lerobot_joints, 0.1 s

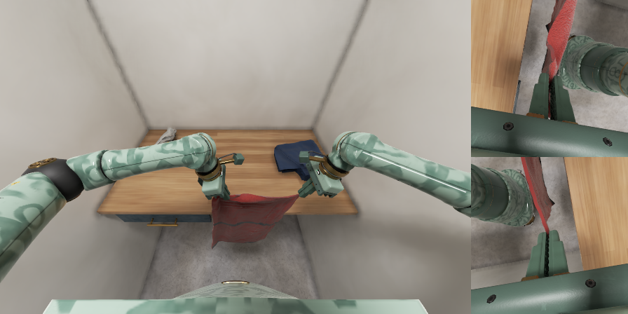R joints 56 60 -65 117 110 -92 -11, 379 -223 1108, 0 30 -95, 100 0 0, 2. L joints 68 29 -82 110 101 -92 15, 374 30 1102, -1 -30 -96, -100 0 1, 5. Torso joints 521. Base. Head 0 46. Camera 102 -1 1560, 70 0 -72, 0 -100 0
{"right_j1.pos": 55.7, "right_j2.pos": 59.9, "right_j3.pos": -65.3, "right_j4.pos": 116.8, "right_j5.pos": 109.9, "right_j6.pos": -92.5, "right_j7.pos": -10.8, "right_grip.pos": 2, "left_j1.pos": 68.0, "left_j2.pos": 29.4, "left_j3.pos": -81.6, "left_j4.pos": 110.2, "left_j5.pos": 101.3, "left_j6.pos": -91.8, "left_j7.pos": 15.5, "left_grip.pos": 5, "t1.pos": 521.1, "forward.pos": 0.0, "left.pos": 0.0, "turn_left.pos": 0.0, "pan.pos": 0.0, "tilt.pos": 45.8}

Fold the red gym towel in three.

{"right_j1.pos": 55.9, "right_j2.pos": 60.6, "right_j3.pos": -65.6, "right_j4.pos": 115.0, "right_j5.pos": 110.0, "right_j6.pos": -93.8, "right_j7.pos": -12.4, "right_grip.pos": 0, "left_j1.pos": 70.1, "left_j2.pos": 24.8, "left_j3.pos": -83.0, "left_j4.pos": 106.7, "left_j5.pos": 102.7, "left_j6.pos": -93.9, "left_j7.pos": 17.5, "left_grip.pos": 3, "t1.pos": 521.1, "forward.pos": -0.1, "left.pos": 0.1, "turn_left.pos": 0.0, "pan.pos": 0.0, "tilt.pos": 45.8}
